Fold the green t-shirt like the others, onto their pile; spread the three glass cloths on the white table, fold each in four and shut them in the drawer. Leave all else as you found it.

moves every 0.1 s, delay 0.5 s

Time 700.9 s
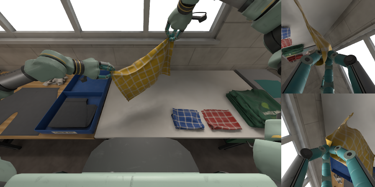C549 R541545388500582557443547433000t500495646i503509648m492499648e591516310 L460575358559554560428502569000t500506647i507495649m494499648e368556282 E500549

R502527491498491499500 L489487530493494513500
R502526489498491499500 L490488531493494513500
R502524488499491499500 L493488530493494513500
R501520489499492498500 L496490526494494511500
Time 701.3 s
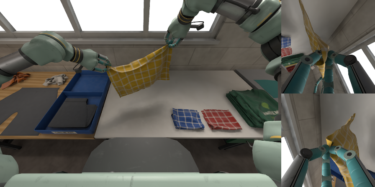C549 R541554387495583555453547425000t500495646i503509648m492499648e597523310 L453572367546568557425497566000t500506647i507495649m494499648e373547290 E500549

R501515491499494499500 L498491520496495509500
R500508493 L499494512
L499496505499499503500
R500500497 L500498501
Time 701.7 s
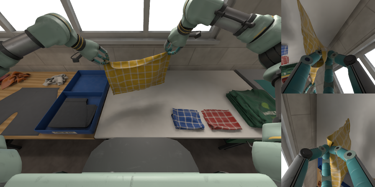C549 R541562384491584553460546420000t500495646i502509648m492499648e600528310 L450569376534578553422492562000t500506647i507495649m494499648e379541296 E500549

hold
hold
hold
hold
